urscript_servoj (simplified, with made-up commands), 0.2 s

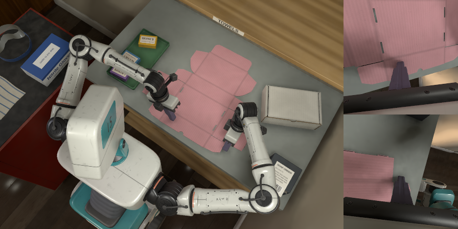R joints 133 57 -126 105 -59 99 -49, 359 -319 15, -28 -2 -96, -96 1 28, 0. L joints 113 19 -95 109 112 -67 87, 354 -56 15, 0 -31 -95, -1 -95 31, 0. Torso joints 199. Base. Camera -35 -298 1204, 31 20 -93, 53 -85 0
right: servoj([2.3128, 0.9998, -2.1975, 1.8391, -1.0327, 1.7307, -0.8475])
right: rq_move(255)
left: servoj([1.9719, 0.3319, -1.6666, 1.9033, 1.9537, -1.1715, 1.5232])
left: rq_move(255)
set_torso([0.199])
set_base([0.000, 0.000, 0.0000])

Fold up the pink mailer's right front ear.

right: servoj([2.3189, 1.0087, -2.1673, 1.8379, -1.0060, 1.7327, -0.9009])
left: servoj([1.9556, 0.3269, -1.6844, 1.9066, 1.9367, -1.1551, 1.5274])
set_torso([0.198])
set_base([0.000, 0.000, 0.0001])
